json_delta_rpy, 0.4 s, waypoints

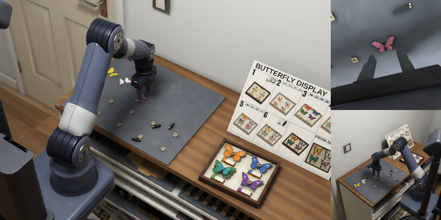R 548 53 49, 0 0 -100, 100 1 0, 48. Base. Camera -619 -777 1443, 59 37 -72, 55 -83 3

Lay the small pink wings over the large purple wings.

{"arm": {"position": {"x": 0.7, "y": -0.1, "z": -28.0}, "rotation": {"roll": 0.1, "pitch": -0.1, "yaw": -0.1}}}
